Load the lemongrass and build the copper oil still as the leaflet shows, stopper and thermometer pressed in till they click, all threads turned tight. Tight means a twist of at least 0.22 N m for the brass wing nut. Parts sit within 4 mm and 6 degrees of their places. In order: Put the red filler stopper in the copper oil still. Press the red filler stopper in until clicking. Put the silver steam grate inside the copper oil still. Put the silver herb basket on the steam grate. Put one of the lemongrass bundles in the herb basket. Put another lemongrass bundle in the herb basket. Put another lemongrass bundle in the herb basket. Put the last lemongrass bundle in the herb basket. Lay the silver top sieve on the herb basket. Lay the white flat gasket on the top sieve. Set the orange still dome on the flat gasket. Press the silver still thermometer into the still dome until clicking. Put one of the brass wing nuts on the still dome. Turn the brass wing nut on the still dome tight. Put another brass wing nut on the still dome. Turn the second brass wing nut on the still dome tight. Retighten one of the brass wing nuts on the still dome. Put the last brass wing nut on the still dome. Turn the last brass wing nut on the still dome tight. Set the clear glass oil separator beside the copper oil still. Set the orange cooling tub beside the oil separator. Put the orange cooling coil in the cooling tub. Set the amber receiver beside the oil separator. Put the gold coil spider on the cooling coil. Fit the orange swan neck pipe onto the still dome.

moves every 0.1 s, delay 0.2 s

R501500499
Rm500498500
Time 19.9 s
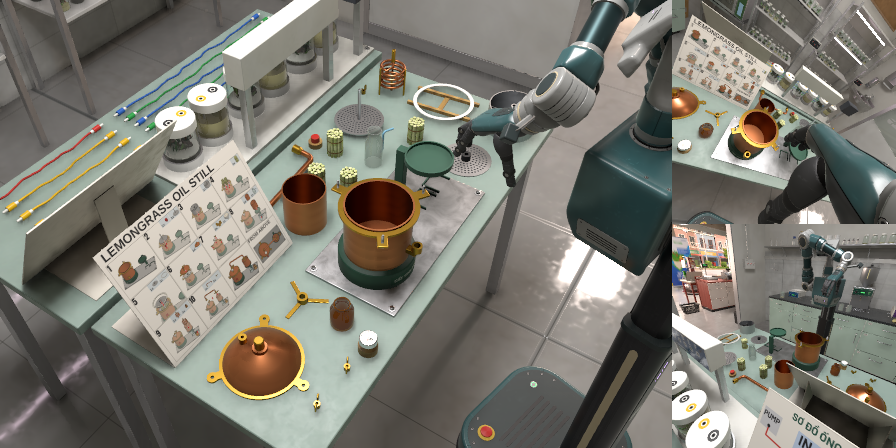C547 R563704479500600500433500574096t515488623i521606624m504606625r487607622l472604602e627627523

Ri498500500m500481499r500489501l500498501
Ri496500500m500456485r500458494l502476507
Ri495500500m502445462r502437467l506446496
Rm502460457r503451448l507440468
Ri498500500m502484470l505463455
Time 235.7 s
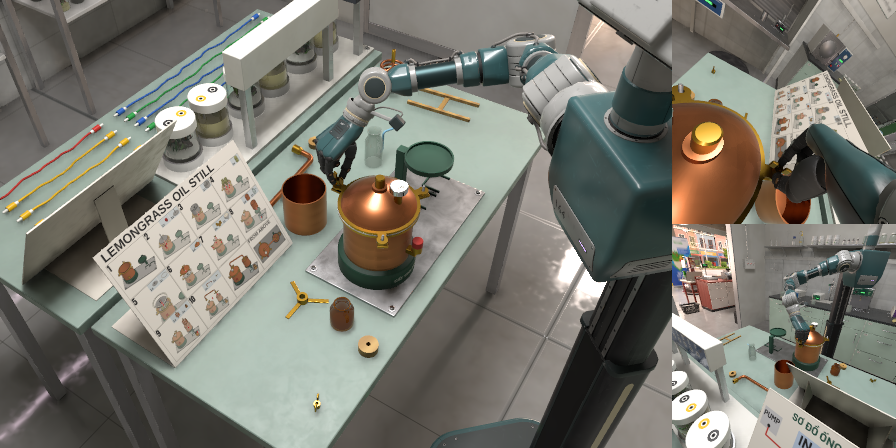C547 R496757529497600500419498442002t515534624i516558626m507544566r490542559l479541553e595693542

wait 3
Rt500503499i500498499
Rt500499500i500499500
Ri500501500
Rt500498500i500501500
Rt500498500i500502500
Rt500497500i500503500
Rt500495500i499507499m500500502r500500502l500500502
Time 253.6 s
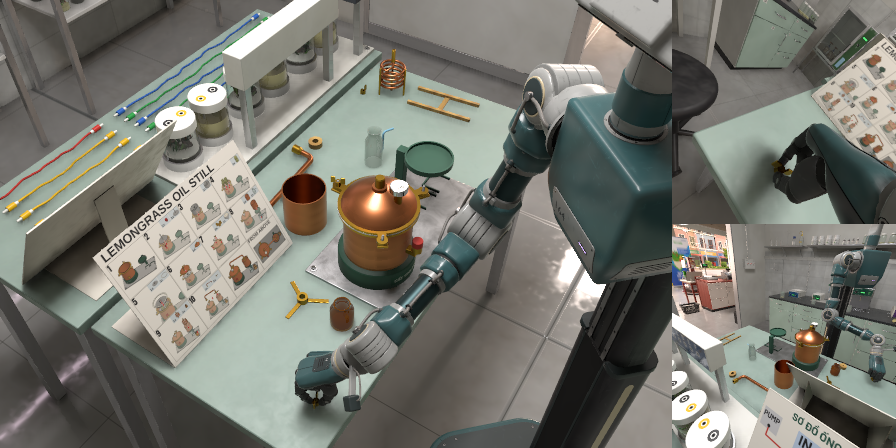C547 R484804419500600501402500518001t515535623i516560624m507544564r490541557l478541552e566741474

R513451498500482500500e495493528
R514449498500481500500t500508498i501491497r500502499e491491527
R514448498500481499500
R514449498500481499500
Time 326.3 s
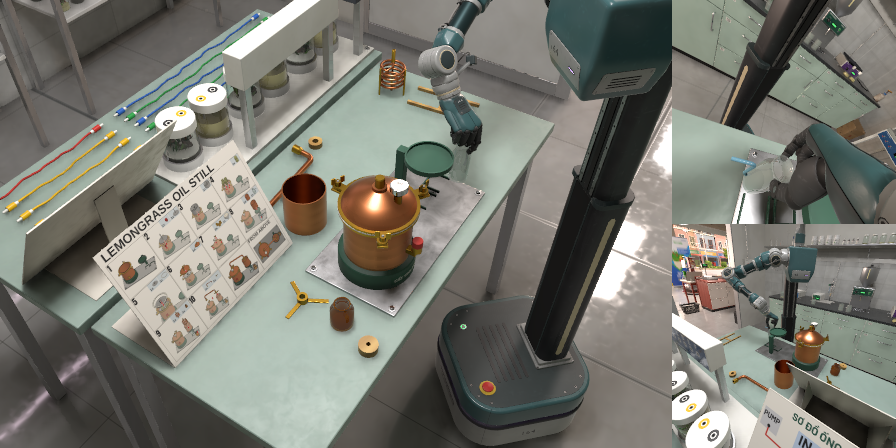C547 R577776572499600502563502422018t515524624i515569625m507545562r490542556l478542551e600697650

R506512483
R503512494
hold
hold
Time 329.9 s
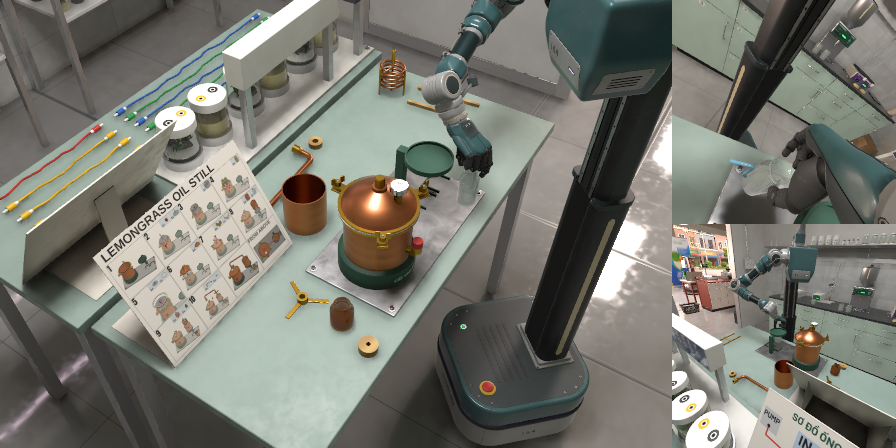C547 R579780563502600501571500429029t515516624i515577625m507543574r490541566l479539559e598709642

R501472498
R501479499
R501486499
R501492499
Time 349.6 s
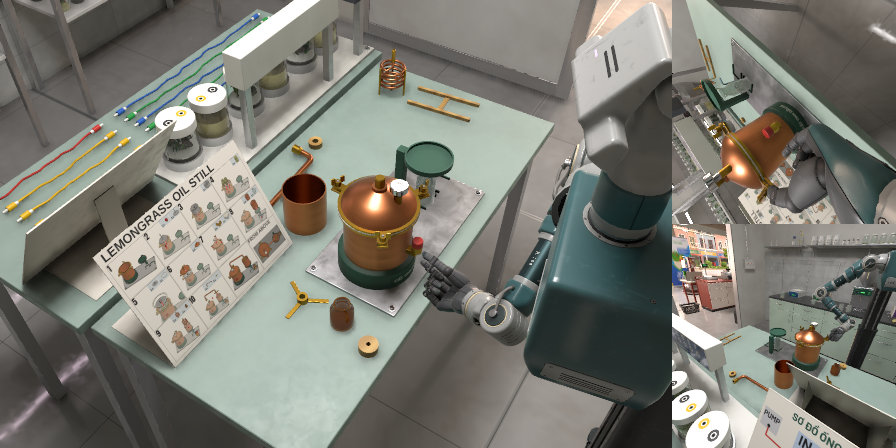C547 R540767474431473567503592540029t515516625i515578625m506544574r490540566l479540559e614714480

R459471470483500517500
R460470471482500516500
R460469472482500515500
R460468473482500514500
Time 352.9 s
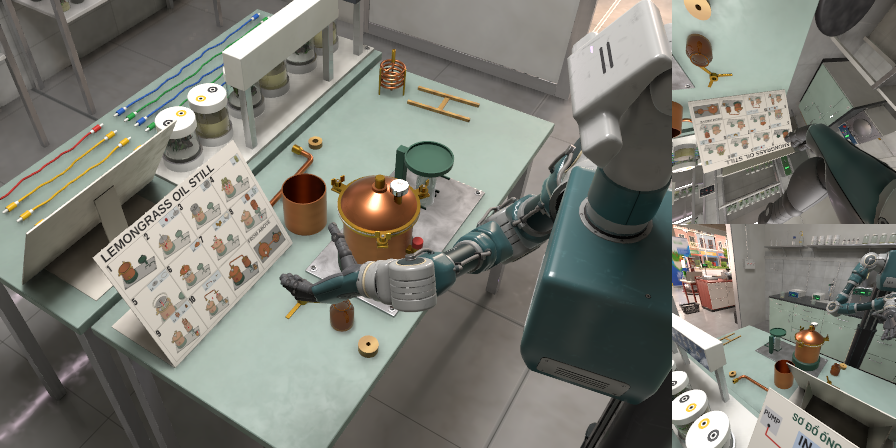C547 R486725445447499585441573465096t515488623i521606624m504606625r488607621l472603603e578733464

B512463491
B513460491
B515456490
B516452489
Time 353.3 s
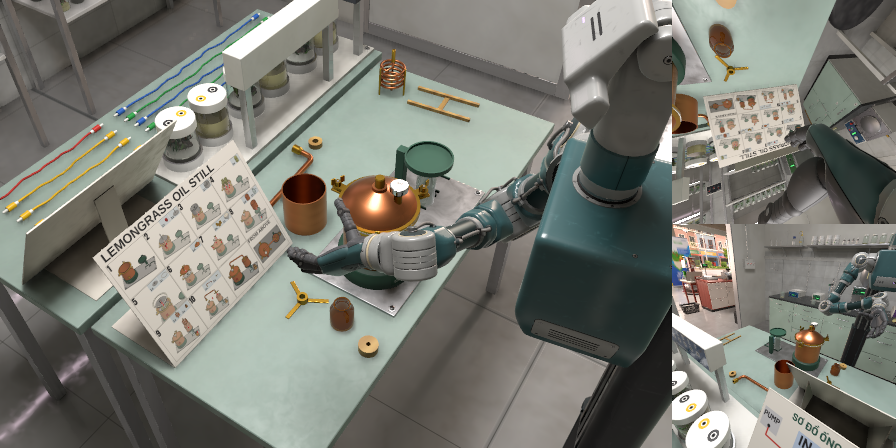C547 R489725462449499586440573466096t515488623i521606624m504606625r488607621l472603603e581733478

B517449488
B517446488
B518444487
B518443487
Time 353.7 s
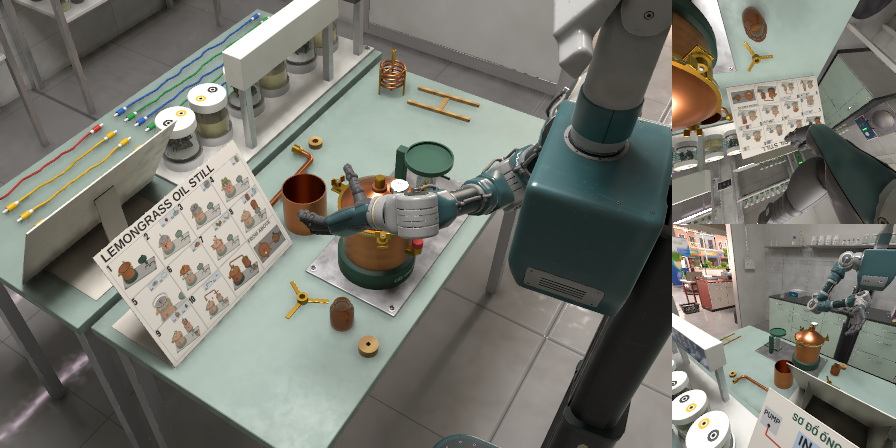C547 R493725486452499588439573468096t515488623i521606624m504606625r488607621l472603603e586733499

B518443486
B518443487
B518443487
B518444487
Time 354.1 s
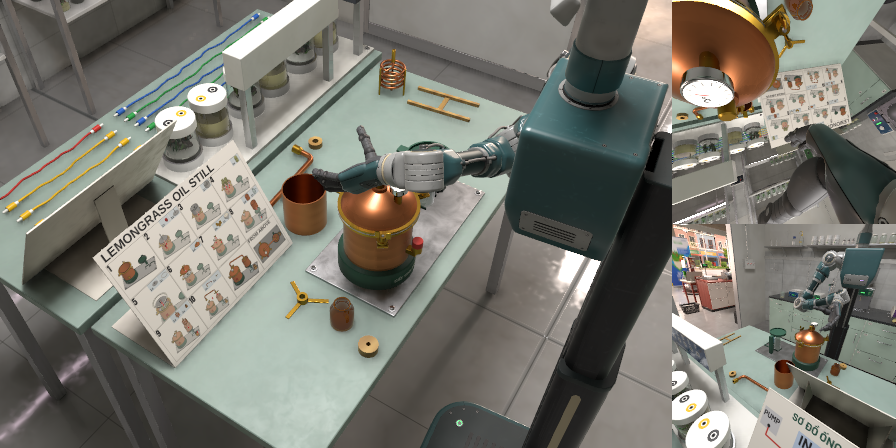C547 R500725515456499590438572470096t515488623i521606624m504606625r488607621l472603603e594733524

B518446487
B517448488
B516451489
B515454489
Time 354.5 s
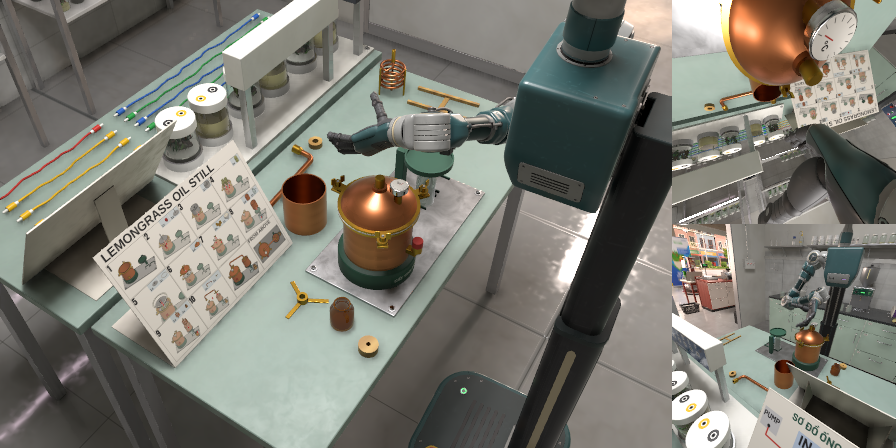C547 R509725546459499591437572473096t515488623i521606624m504606625r488607621l472603603e603733554

B514458490
B512461491
B511466492
B510471493
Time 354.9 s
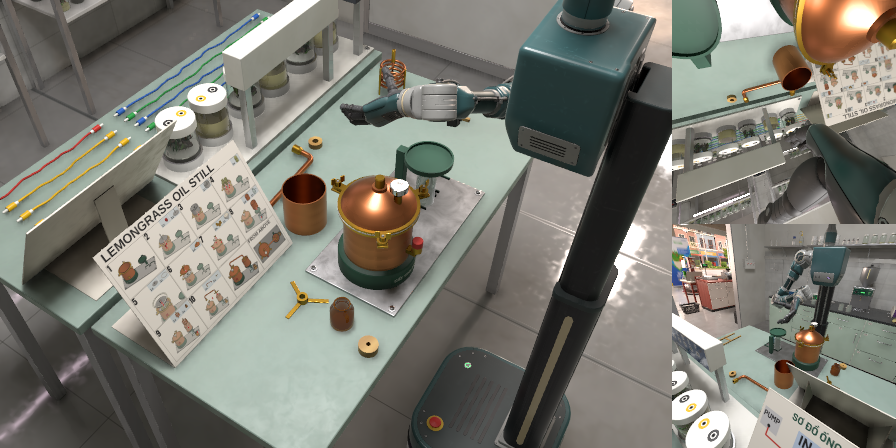C547 R515725566462499592436572475096t515488623i521606624m504606625r488607621l472603603e609733569

B508476494
B506481496
B504487497
B503493498
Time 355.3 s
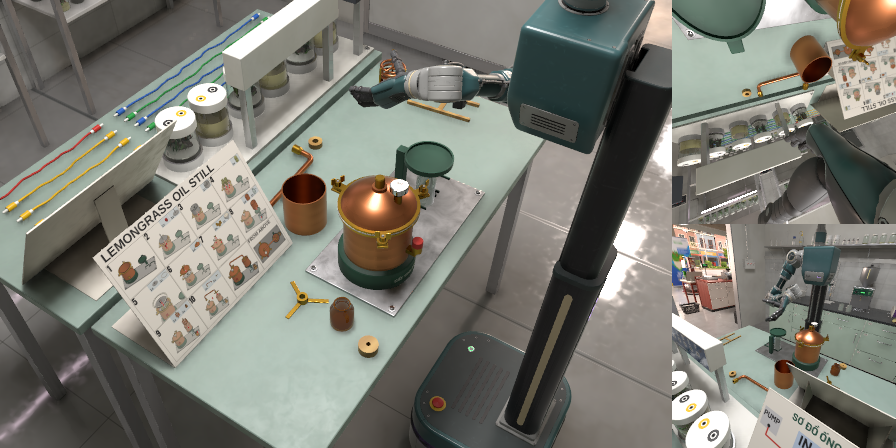C547 R520725581464499593435572476096t515488623i521606624m504606625r488607621l472603603e614733582

hold
hold
hold
hold
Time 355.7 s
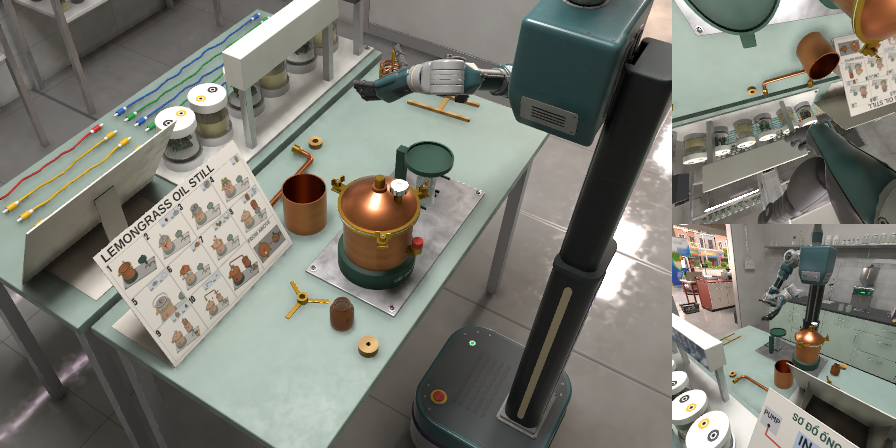C547 R522725585465499593435573476096t515488623i521606624m504606625r488607621l472603603e615733586

hold
hold
hold
R499500497499500500500t500503501i500499501m500499500r500499500l500499501
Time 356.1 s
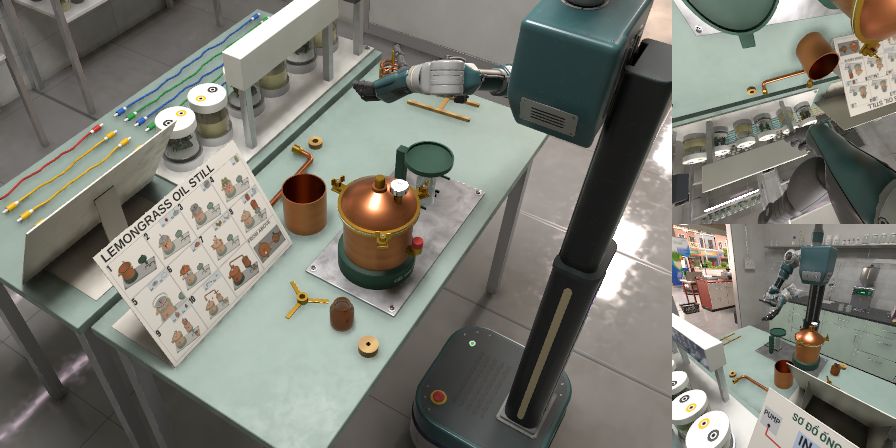C547 R522725585465499593435572476096t515488623i521606624m504606625r488607621l472603603e616733586

R495505493493499499500t500512501i500489501m500493500r500493500l500495503
R491511490486499498500t500517501i500484501m500488500r500488500l500491505
R489514488482499497500t500514500m500488500r500488500l500492504
R489515488481498497500t500512500i500490500m500488500r500488500l501490504
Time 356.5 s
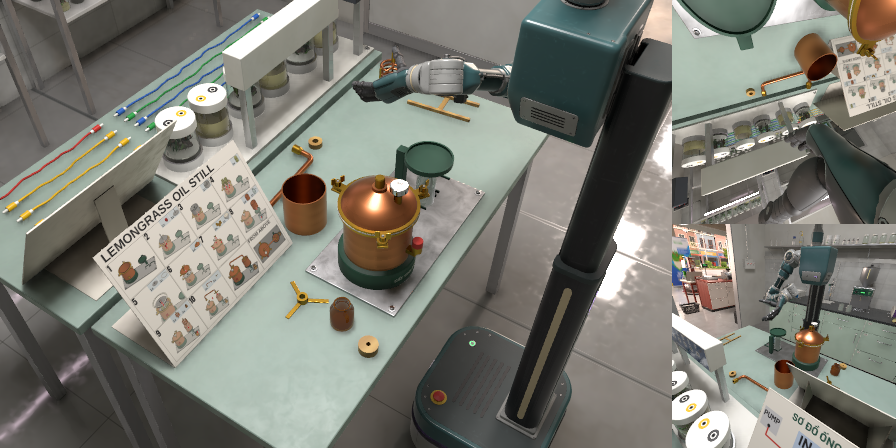C547 R520726584464506593436571471089t515496624i521598626m504601625r488602621l472600605e614734584

R489515489481498497500t500513500i500488500m500488500r500487500l500489502
R489515490482498497500t500513500i500488500m500488500r500488500l500488501
R488514489482498498500t500511500i500488500m500488500r500488500l500490500
R488514489482499497500t500509500i500488500m500488500r500488500l500490499
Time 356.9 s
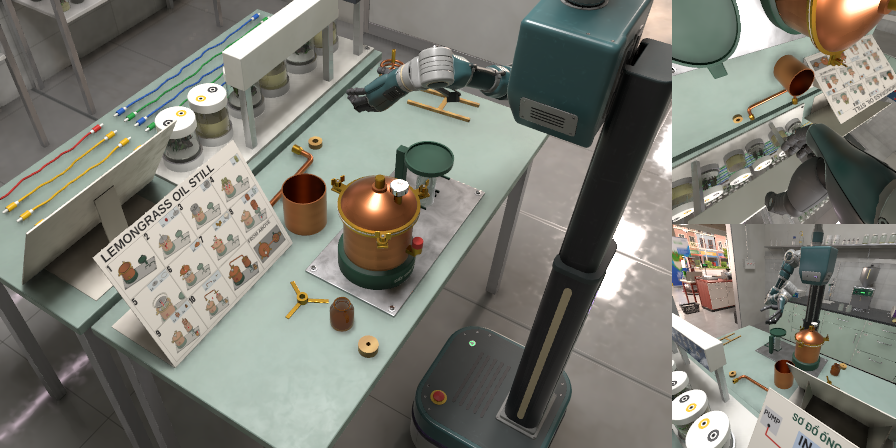C547 R516733580463529588439564453060t515511624i521584625m504587625r488587621l473588610e612735581

R489514489482499497500t500508500i500493500m500488500r500488500l500489500
R489515490482498498500t500502500i500495500m500495500r500495500l500496500
R489516490481498497500t500502500i500497500m500495500r500496500l500496500
R489515490481498497500t500499500i500499500m500499500l500498500
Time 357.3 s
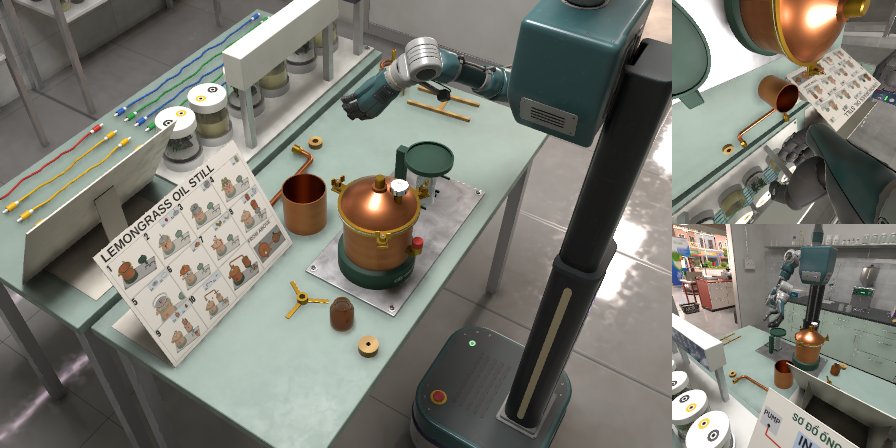C547 R510741575463555575443550435030t515524624i521569625m504570625r488570621l472571609e608736578

R488515490482498497500t501505499i500497499m500498499
R488516491482498498500t500499500i501500500m499500500
R488515491482499498500t500503500i500498500m500499500
R489515490482499497500t500500501i500501501
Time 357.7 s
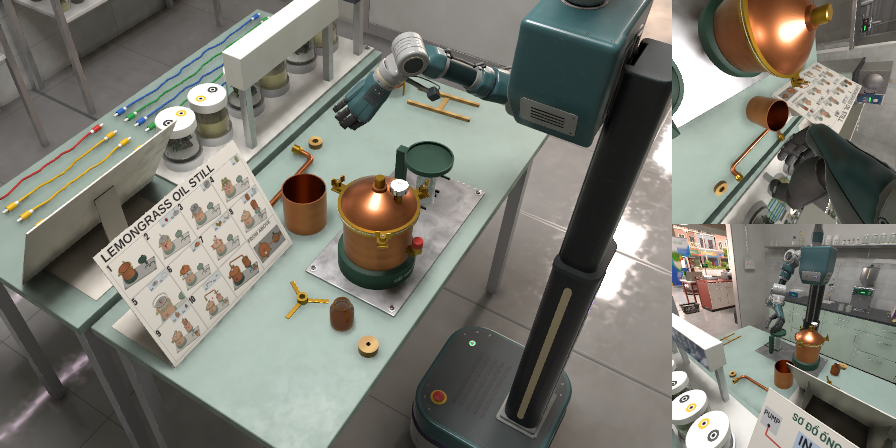C547 R506748572464573558446534423027t515525624i521567625m504568625r488568621l472569609e606736577

R489516490482498497500t500503500i500499500e493498501
R489517491482498497500t500501500i500501500e493495507
R488516492482498497500t499500500e492496507
R488516491481498498500t500499500e491496506
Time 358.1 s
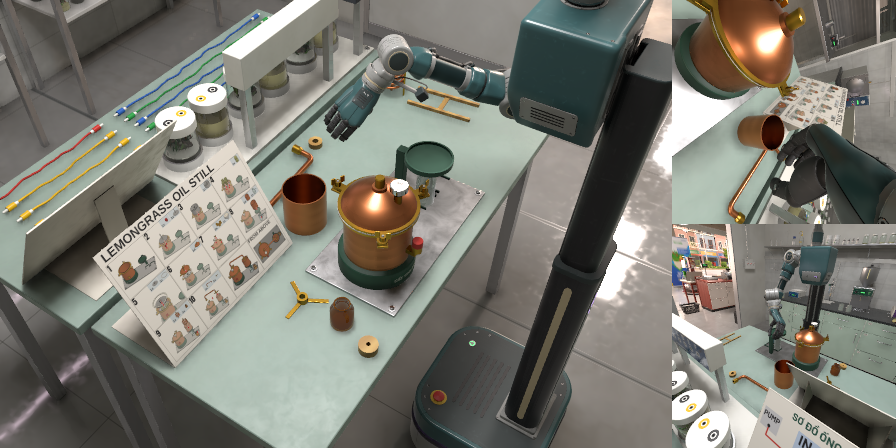C547 R501756567466587536449514415025t515527624i521566626m504567625r488568621l472569609e603736575

R488516490481499498500e491495507
R489517491482499497500e489495504
R489517491482498497500e487495502
R488518490482498498500e485494502
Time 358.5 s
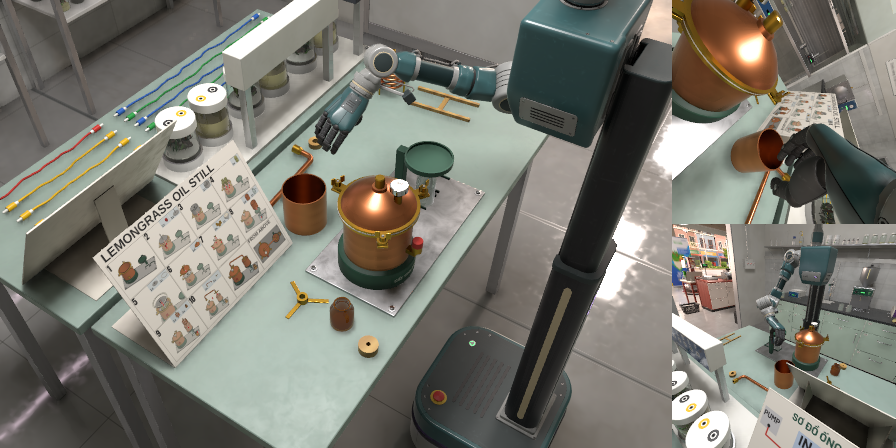C547 R496763563469594510451492413025t515527624i521567625m504567625r488568621l472569609e600734578

R489520492483499498500e484495498
R491522493485499498500
R494520494490499499500
R498517496495500499500
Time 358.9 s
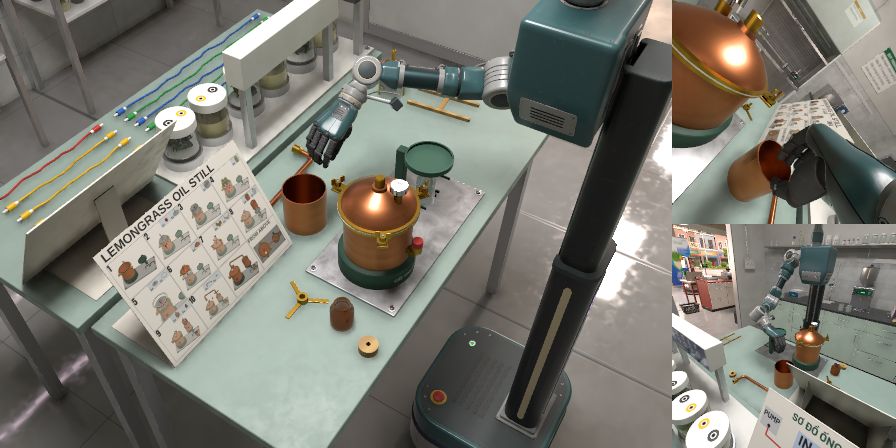C547 R490772559473594481452469418025t515527624i521567625m504567625r488568621l472569609e592731578

R500509498
hold
hold
hold
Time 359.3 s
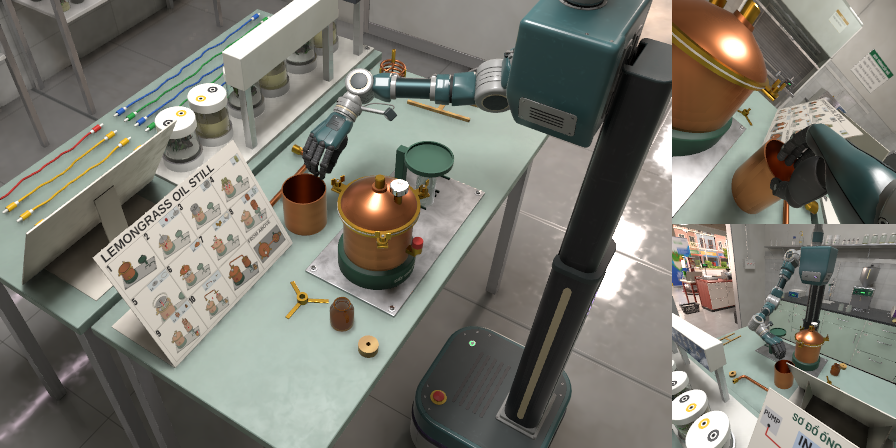C547 R489778557474593474452464420025t515527624i521567625m504567625r488568621l472569609e590731576

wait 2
R496508499501500500500
R492517501
R493521500501500500500
R497521500
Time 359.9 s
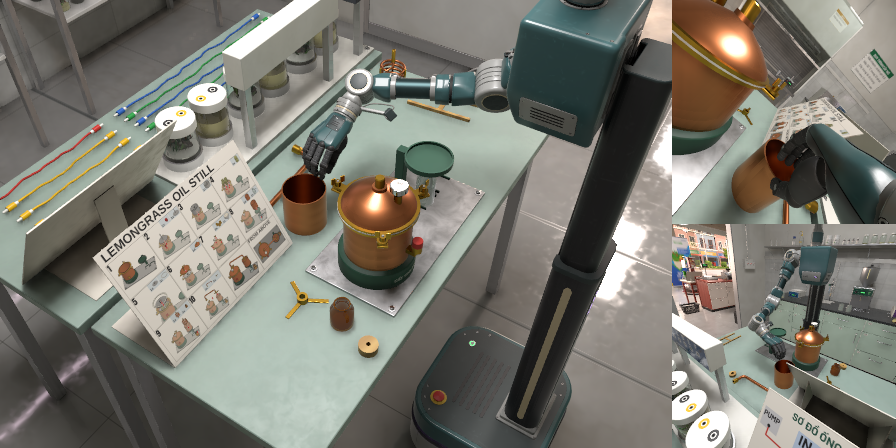C547 R488781558474593475452465420025t515527624i521567625m504567625r488568621l472569609e587731575

R500517499
R501511499
R501505499
hold
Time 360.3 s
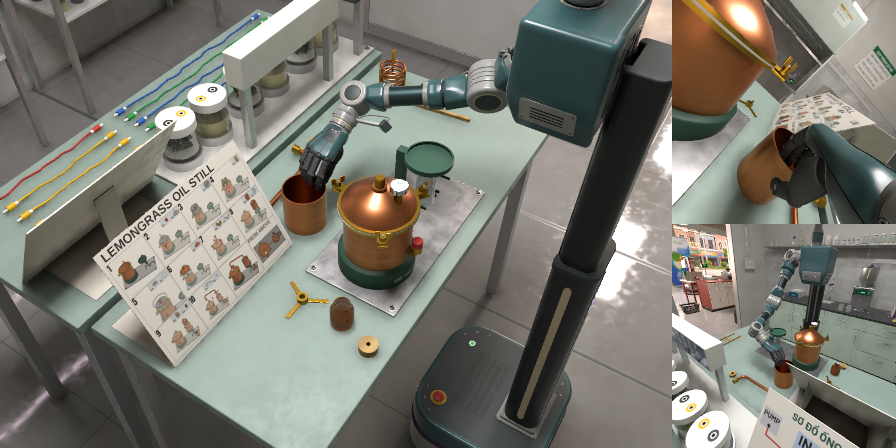C547 R487789558474593475452465420025t515527624i521567625m504567625r488568621l472569609e584730573

R500500498
hold
hold
hold
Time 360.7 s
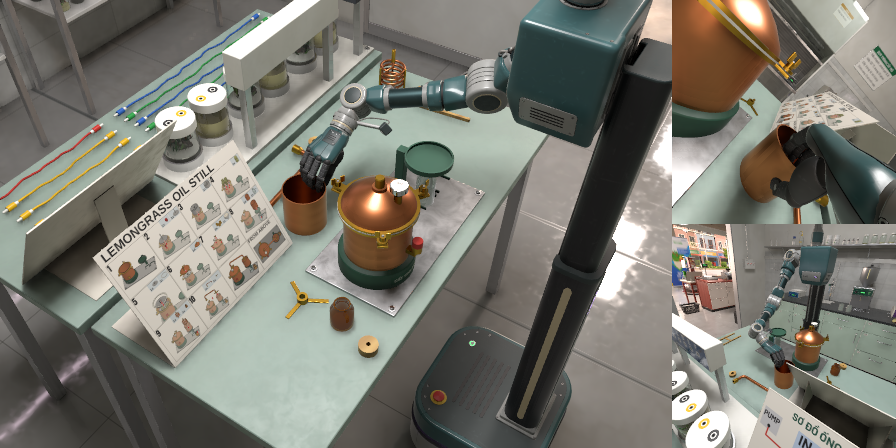C547 R487790558474593475452465420025t515527624i521567625m504567625r488568621l472569609e584730573

Rt500505500i500495500m500496500r500495500l500495500
hold
Rt500505500i500495500m500496500r500495500l500495500
Rt500504500i500494500m500496500r500495500l500494500
Rt500504500i500495500m500496500r500495500l500496500
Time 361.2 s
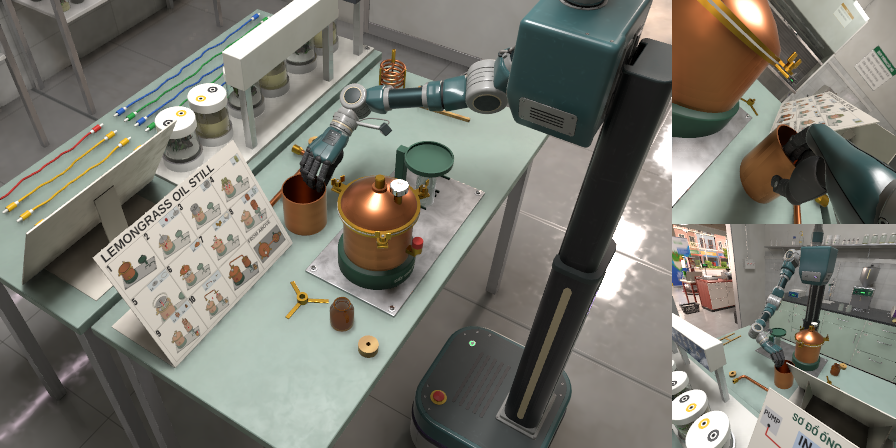C547 R487790558474593475452465420017t515531624i521563626m504563625r488563621l472565609e584730573

Rt500504500i500494500m500495500r500495500l501500500
Rt500504500i500494500m500495500r500495500
Rt500504500i500499500m500495500r500495500l500502500
Rt500499500m500495500r500495500
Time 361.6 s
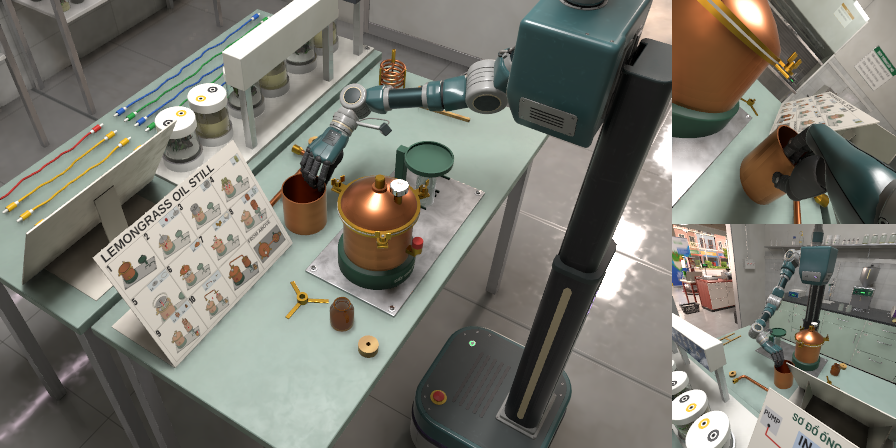C547 R487790558474593475452465420006t515536625i521557626m504557625r488556622l473563610e584730573

R501500499i500500499m500495500r500496500
Rt500504499i500495499m500501500r500496500l500499500
Rt500510497i500493498m500501499r500498499
Rt501515495i500491497m500499498r500497499l500498499
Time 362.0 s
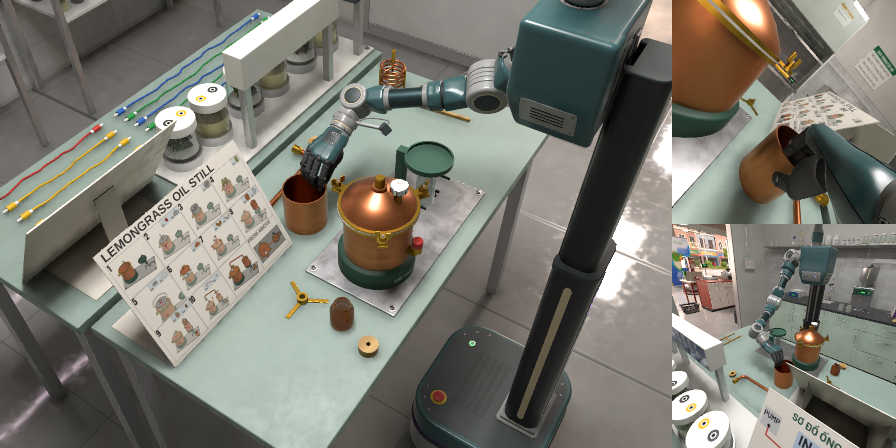C547 R487790558474593475452465420004t515535625i521556626m504552625r488552622l472564610e584730573

Rt501516495i499491497
Rt501515495i499492497
Rr501496498
Rt500512496i500493498m500501501
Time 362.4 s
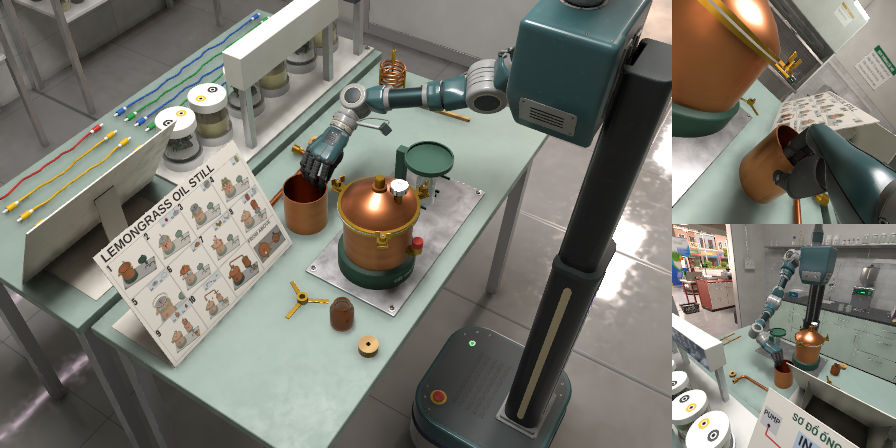C547 R487790558474593476452465420000t516538624i521554625m504552623r487552622l472563609e584730573

R500499499500500501500t500510497i500495498r501497499l500500501
hold
hold
R500489499l500498499
R500478499
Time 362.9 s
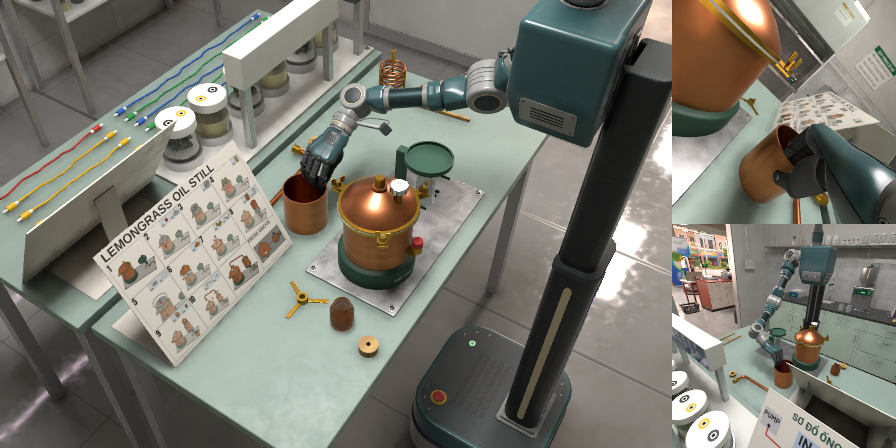C547 R487790558473593476452465419001t516537624i521554625m504552624r488552622l472563610e584730573

R501471499
R505469499t500513495i500494498
R516465501t500514495i500493498m500499500l500500501
R528462504500499500500t500515494m500499499r500497498
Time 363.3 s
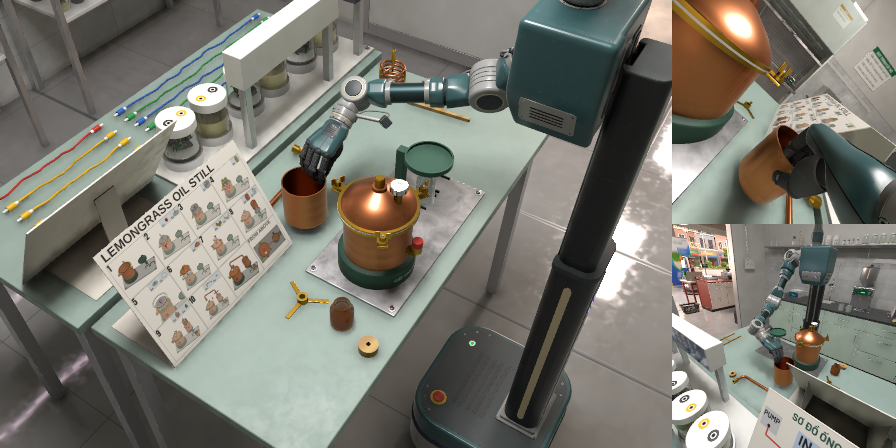C547 R487781558473593476452466420001t516537625i521554625m504552624r488551622l473562609e588731576

R537462507t500514495i499492497l500499500
R540462507499498500500l500497499
R542465508
R543467508499498500500
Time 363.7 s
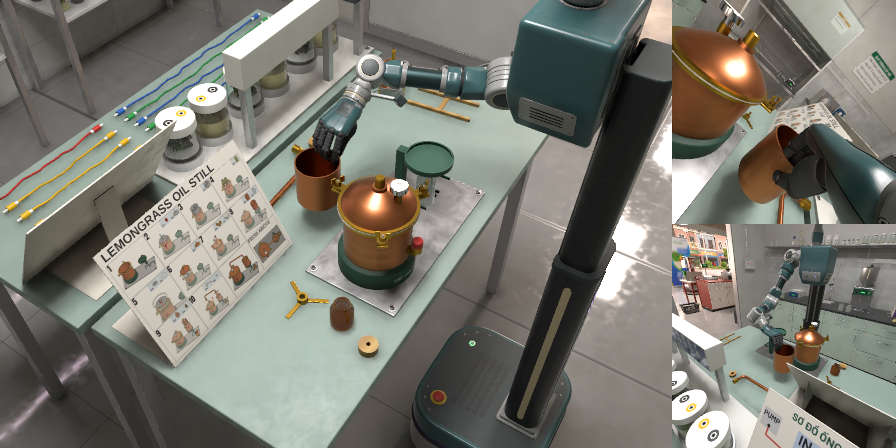C547 R499766561474594477452466419000t516537624i521553625m504551623r487551622l473562610e602733582

R544470508
R546471508499498500500
R547474509499498500500
R548475509499498500500
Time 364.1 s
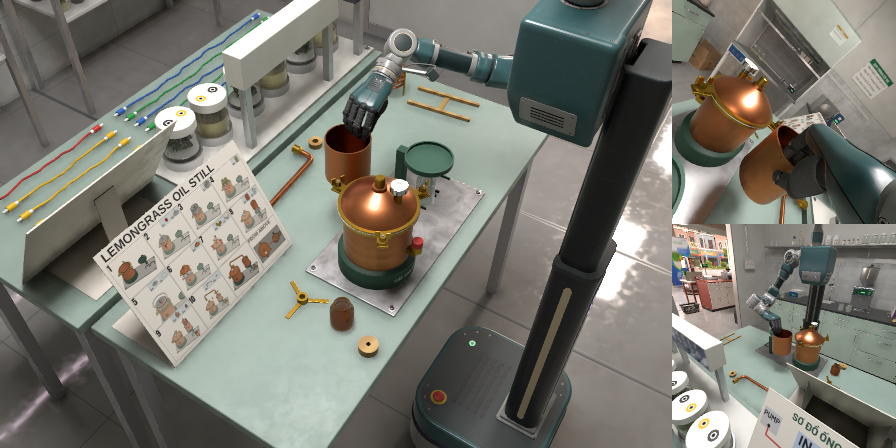C547 R518752564474594476454466418000t516537624i521554625m504551623r487551622l473561609e619731588

R549477510499498500500
R549480510499498500500
R550486510
R550492510500498500500
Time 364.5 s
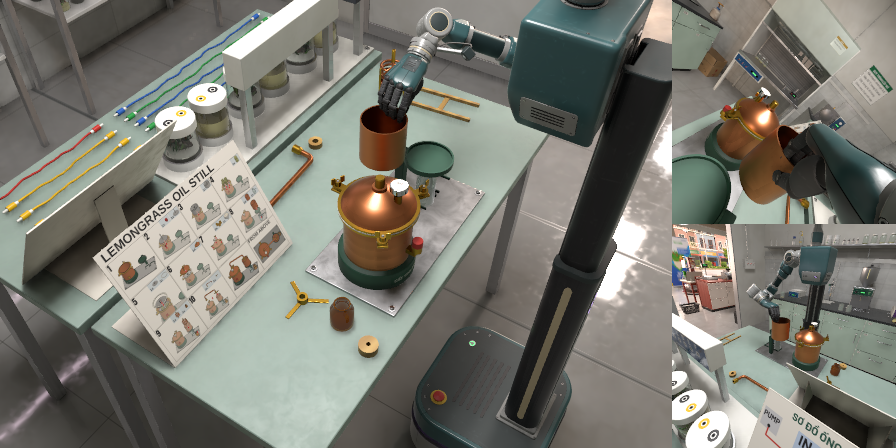C547 R536743568475593475456466417000t516537624i521553625m504551623r487551622l473561609e633728592

R545499509
R537504507
R522510504499499500500t499515495i500493498l499500500
R509513501
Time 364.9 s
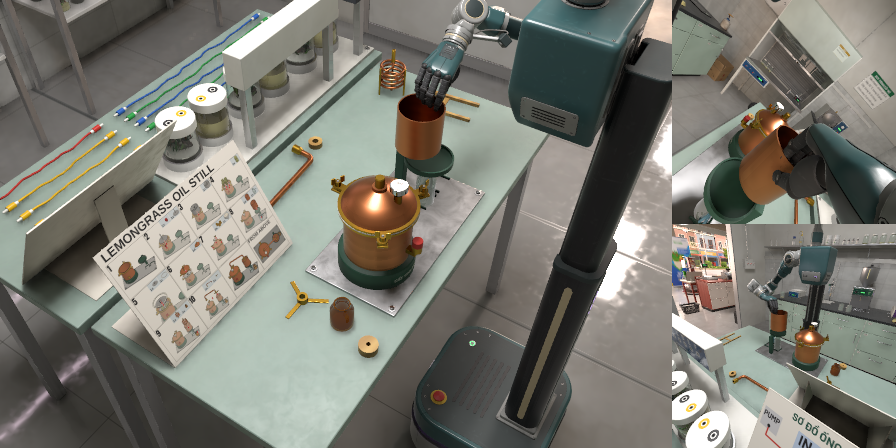C547 R556740572476594475458466416000t516537624i521553625m504551623r487551622l473561609e653720593

R501509500
R500503499
hold
hold
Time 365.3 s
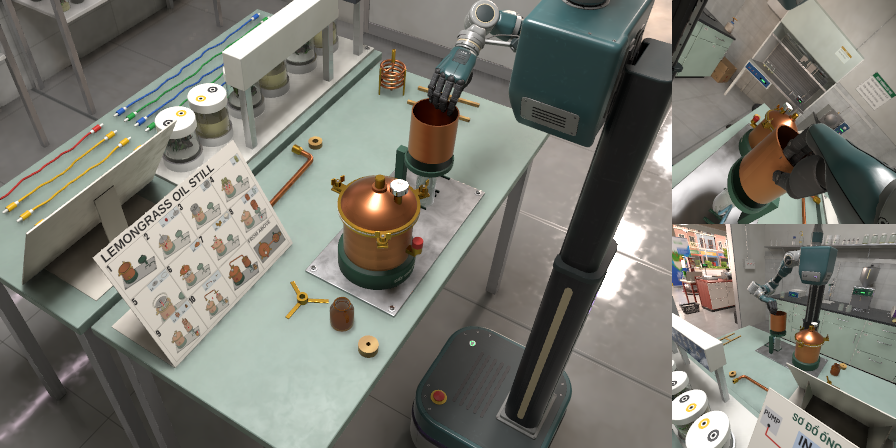C547 R562744573476594474459466416000t516537624i521554626m504551623r487551622l472561609e659719591

R501498499499500501500
hold
hold
hold
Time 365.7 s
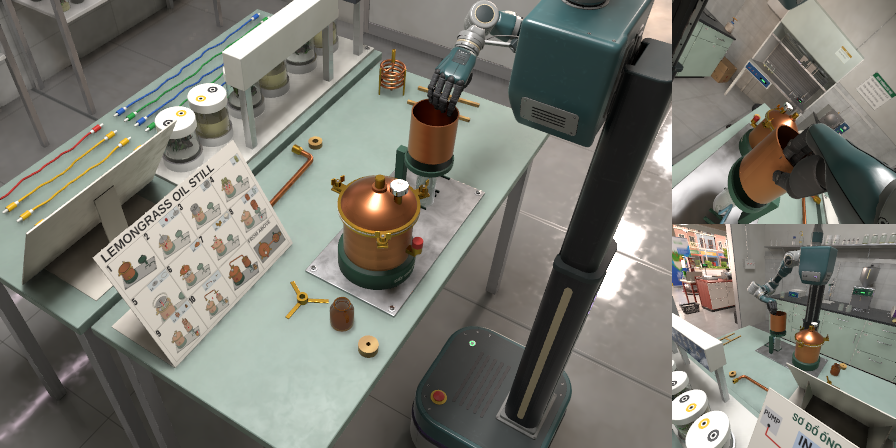C547 R562744573476593474459465416000t516537624i521554626m504551623r487551622l472561609e659719591

R500499498
hold
R500500497
hold
R500499498
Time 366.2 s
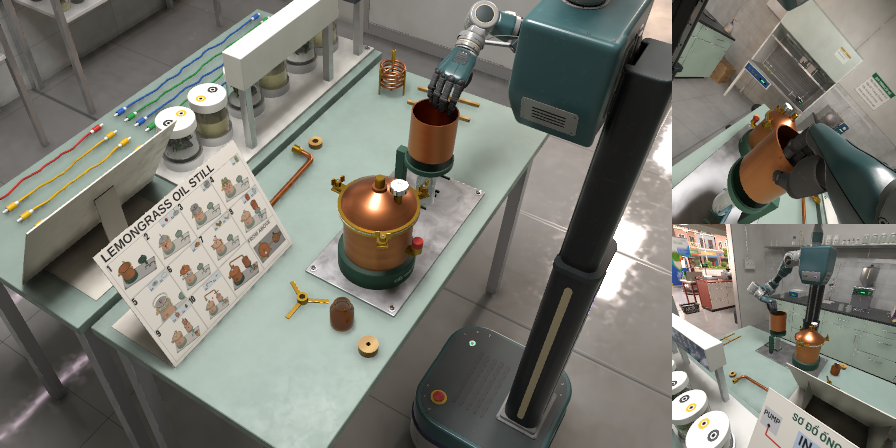C547 R562745573476593473459465416000t516537624i521554626m504551623r487551622l472561609e659719591

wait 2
R499503498501500500500
R498506497502500499500
R499508497
R500507498
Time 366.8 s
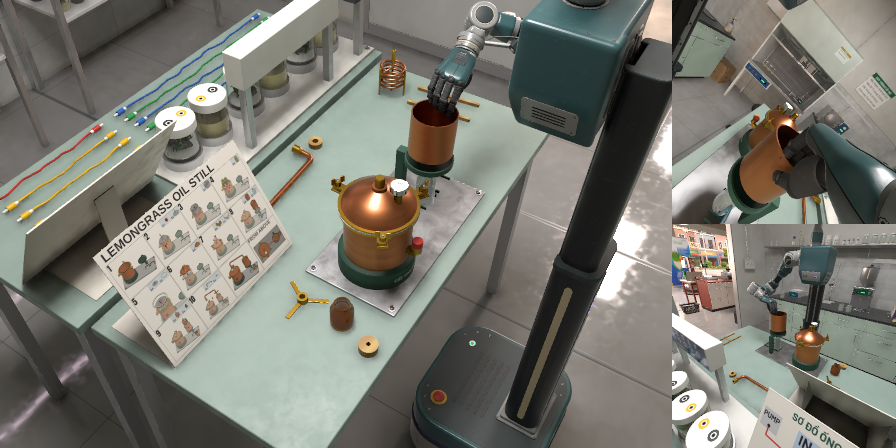C547 R562745573476594474459466416000t516537624i521554626m504551623r487551622l472561609e659719591

R500504499
R500501499
hold
hold
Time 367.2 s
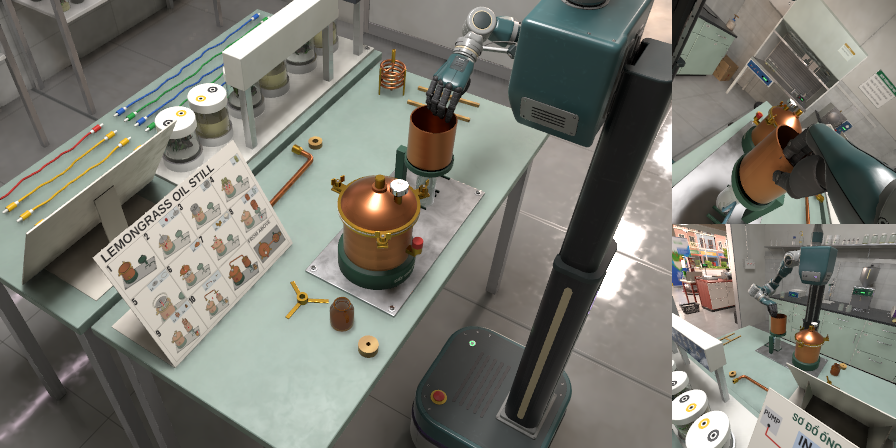C547 R562749572477594475458467415000t516537624i521554626m504551623r487551622l472561609e658720590

hold
R501502498
R501505499
R501506499
R500505498500500500500
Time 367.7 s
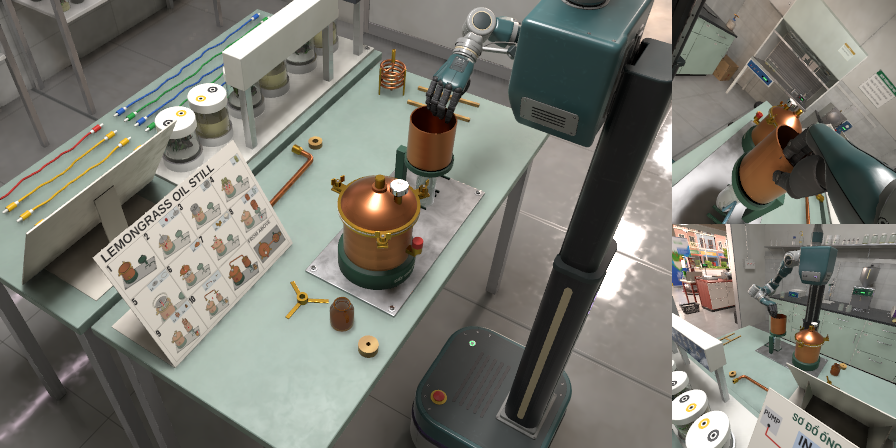C547 R562750572477594475458467415000t516537624i521554626m504551623r487551622l472561609e658720590

R500503498
Rt498515494r500498499l501499500
hold
hold
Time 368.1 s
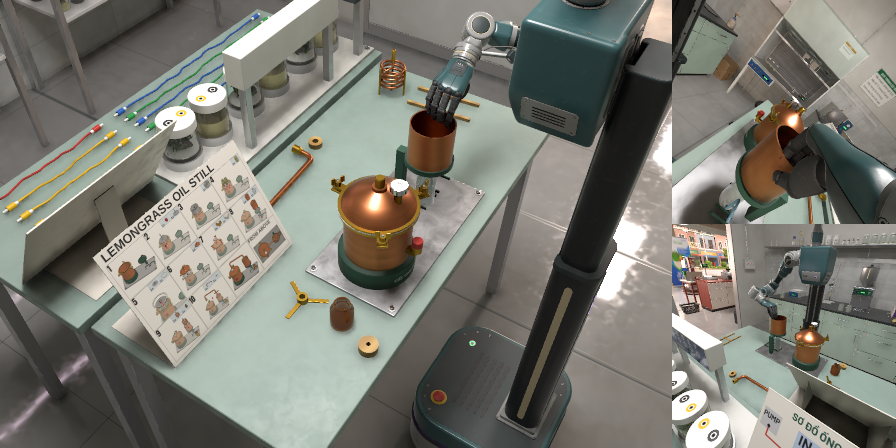C547 R562752572477594475458468415000t516537624i521554626m504551623r487551622l472561609e658720589

hold
R501499498500500500500t499507498i500496499r500499500
Rt500500501i500499500r501500500l500501500
Rt500499500i500501500m500501500r500501500
R500500499t500499499i500502499m500502500r500502500l500502500
Rt500499499i500502499m500503500r500503500l500503500
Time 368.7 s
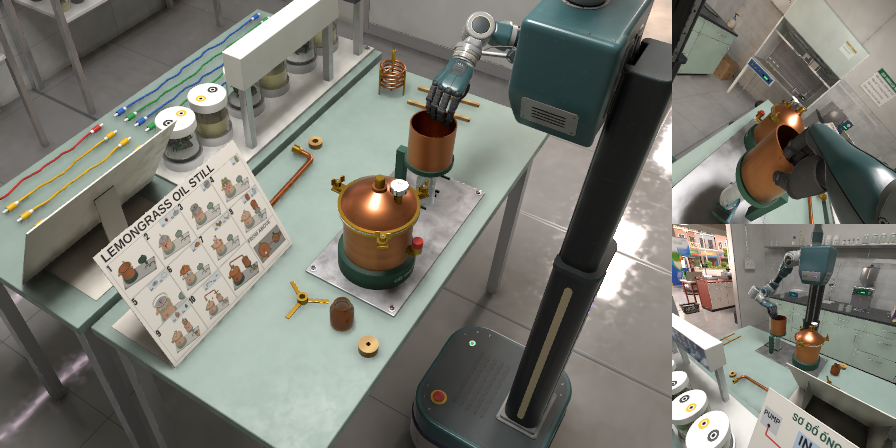C547 R562752572477594475458468415002t516536625i521554626m504551623r487552622l473562609e658720589

Rt500498500i500503500m500504500r500503500l500503500
Rt500492500i500510500m500510501r499514501l499507500
Ri500510500m500511501r500510499l500507500
Rm500509502r500508499l500504500
